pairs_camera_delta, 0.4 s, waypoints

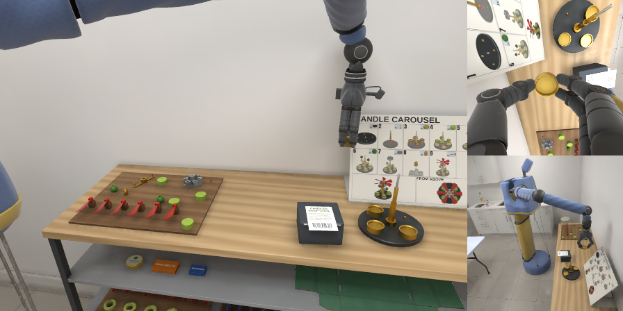R 361 -57 1057, 4 91 41, -36 40 -84, 36, tips 0 -29 175, 15 29 177, -15 29 178. Base. Camera 638, -5 -91 -41

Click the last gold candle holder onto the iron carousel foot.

position x=+111 y=+18 z=-69 rotation rx=-0.3 ry=-10.5 rz=-5.4 grip=-15 thumb thumb_x=+0 thumb_y=+29 thumb_z=-12 index index_x=+0 index_y=-24 index_z=-8 middle middle_x=+0 middle_y=-26 middle_z=-9 | base forward=+0 left=+0 turn_left=+0.0
